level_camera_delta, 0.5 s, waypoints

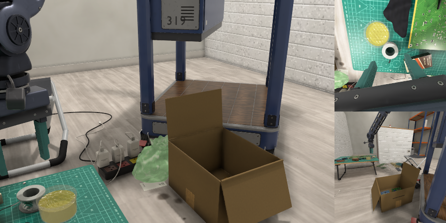R -257 277 498, 3 100 -3, -71 0 -71, 64. Camera 633, 0 35 94, 100 1 0

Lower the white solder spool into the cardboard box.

R506562494500500500500
